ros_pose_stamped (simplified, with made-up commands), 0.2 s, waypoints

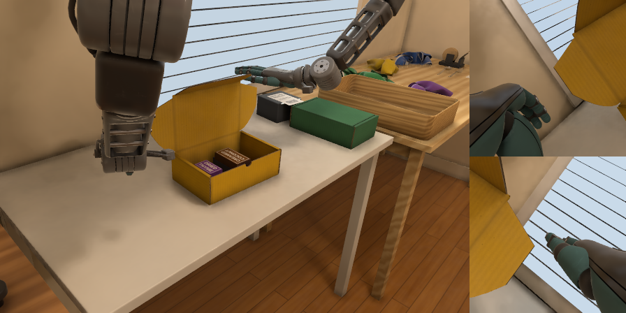R 220 -254 885, 54 11 -83, 81 17 56, 29, tips 55 104 74, 26 143 97, 4 153 102, -17 144 98. L 235 218 857, 47 -29 -83, -72 41 -55, 67, tips 15 -6 124, 21 -88 125, 3 -88 125, -13 -88 122. Base. Camera -450 680 1271, 56 -69 -46, -77 -64 4
right_pose: {position: {x: 0.2199, y: -0.2538, z: 0.8854}, orientation: {x: 0.602, y: 0.744, z: 0.225, w: 0.184}}
right_gripper: {position: 0.0294}
right_thumb: {thumb_x: 0.0554, thumb_y: 0.1038, thumb_z: 0.0741}
right_index: {index_x: 0.0264, index_y: 0.1430, index_z: 0.0972}
right_middle: {middle_x: 0.0039, middle_y: 0.1534, middle_z: 0.1015}
right_ring: {ring_x: -0.0172, ring_y: 0.1443, ring_z: 0.0976}
left_pose: {position: {x: 0.2347, y: 0.2184, z: 0.8568}, orientation: {x: -0.478, y: 0.829, z: -0.255, w: 0.135}}
left_gripper: {position: 0.0671}
left_thumb: {thumb_x: 0.0149, thumb_y: -0.0060, thumb_z: 0.1242}
left_index: {index_x: 0.0210, index_y: -0.0883, index_z: 0.1251}
left_middle: {middle_x: 0.0035, middle_y: -0.0880, middle_z: 0.1251}
left_ring: {ring_x: -0.0128, ring_y: -0.0881, ring_z: 0.1220}
base: {forward: 0.0000, left: 0.0000, turn_left: 0.000}

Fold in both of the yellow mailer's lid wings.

right_pose: {position: {x: 0.2074, y: -0.2504, z: 0.8544}, orientation: {x: 0.618, y: 0.736, z: 0.211, w: 0.180}}
right_gripper: {position: 0.0293}
right_thumb: {thumb_x: 0.0553, thumb_y: 0.1039, thumb_z: 0.0741}
right_index: {index_x: 0.0270, index_y: 0.1431, index_z: 0.0976}
right_middle: {middle_x: 0.0040, middle_y: 0.1532, middle_z: 0.1016}
right_ring: {ring_x: -0.0179, ring_y: 0.1438, ring_z: 0.0979}
left_pose: {position: {x: 0.2487, y: 0.2320, z: 0.8557}, orientation: {x: -0.516, y: 0.808, z: -0.241, w: 0.149}}
left_gripper: {position: 0.0674}
left_thumb: {thumb_x: 0.0150, thumb_y: -0.0062, thumb_z: 0.1242}
left_index: {index_x: 0.0209, index_y: -0.0885, index_z: 0.1251}
left_middle: {middle_x: 0.0035, middle_y: -0.0882, middle_z: 0.1251}
left_ring: {ring_x: -0.0127, ring_y: -0.0878, ring_z: 0.1220}
